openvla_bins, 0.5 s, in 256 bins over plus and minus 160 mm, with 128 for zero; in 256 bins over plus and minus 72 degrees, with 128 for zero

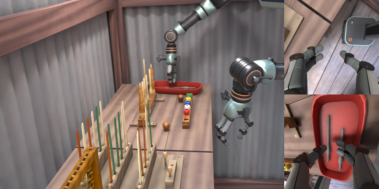R 157 -75 1757, 1 99 12, 30 -12 95, 23, tips 0 -20 145, 12 19 147, -12 19 147. L 287 135 1032, -1 84 54, 93 -18 31, 41, tips 0 30 146, 12 -28 147, -12 -28 146. Base. Camera 613, -7 -93 -35

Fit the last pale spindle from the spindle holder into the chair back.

100 121 138 132 118 162 47 128 128 128 128 128 128 128 128 128 128 128 128 128 128 128 83 128 128 128 128 128 128 128 128 128 128 128 128
